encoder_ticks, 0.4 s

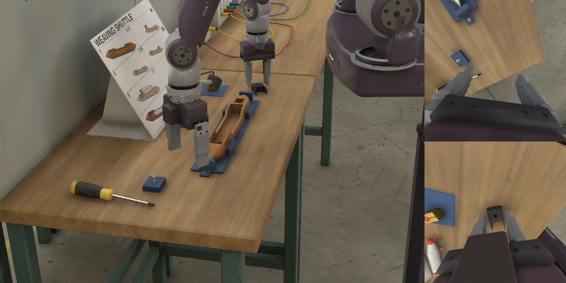R joints 43 49 30 95 -1 6 34, 311 -425 31, -1 0 -100, -97 -25 1, 43. L joints 8 44 14 97 -1 25 31, 463 247 132, -1 0 -100, -62 78 1, 94. Torso joints 876. Base. Camera 329 1565 793, 6 -90 -43, -100 -5 -3
2541,2602,2388,3134,2031,2122,2432,43,2141,2547,2210,3157,2041,2329,2397,94,876,0,0,2048

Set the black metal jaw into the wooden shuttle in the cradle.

2542,2612,2390,3127,2031,2115,2431,43,2141,2547,2210,3157,2041,2329,2397,94,876,0,0,2048
